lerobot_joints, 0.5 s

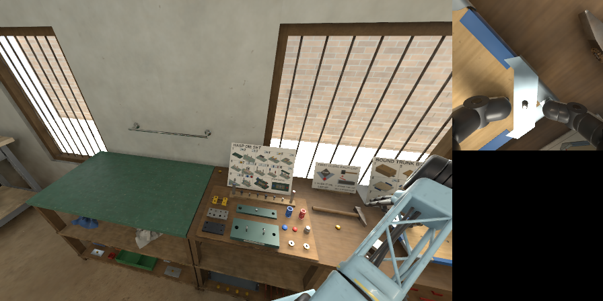R joints 69 59 5 63 -7 59 -84, 389 -796 74, -4 0 -100, 93 35 -4, 36, tips 0 -31 158, 30 120 161, 0 28 160, -30 119 162. Torso joints 479. Base. Head -12 33. Camera 27 184 870, 82 -18 -55, -21 -98 0
{"j1.pos": 69.2, "j2.pos": 59.2, "j3.pos": 4.7, "j4.pos": 62.9, "j5.pos": -7.4, "j6.pos": 58.9, "j7.pos": -83.6, "grip.pos": 23, "thumb_x.pos": 0.0, "thumb_y.pos": -31.3, "thumb_z.pos": 157.8, "index_x.pos": 30.3, "index_y.pos": 120.2, "index_z.pos": 160.8, "middle_x.pos": 0.0, "middle_y.pos": 27.6, "middle_z.pos": 159.6, "ring_x.pos": -30.3, "ring_y.pos": 118.6, "ring_z.pos": 161.8, "t1.pos": 479.0, "forward.pos": 0.0, "left.pos": 0.0, "turn_left.pos": 0.0, "pan.pos": -12.1, "tilt.pos": 33.5}

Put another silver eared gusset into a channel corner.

{"j1.pos": 69.2, "j2.pos": 58.0, "j3.pos": 4.8, "j4.pos": 62.6, "j5.pos": -7.3, "j6.pos": 60.4, "j7.pos": -83.7, "grip.pos": 23, "thumb_x.pos": 0.0, "thumb_y.pos": -31.1, "thumb_z.pos": 158.1, "index_x.pos": 30.3, "index_y.pos": 124.3, "index_z.pos": 157.1, "middle_x.pos": 0.0, "middle_y.pos": 28.0, "middle_z.pos": 159.5, "ring_x.pos": -30.3, "ring_y.pos": 123.7, "ring_z.pos": 157.6, "t1.pos": 479.0, "forward.pos": 0.0, "left.pos": 0.0, "turn_left.pos": 0.0, "pan.pos": -12.2, "tilt.pos": 33.5}
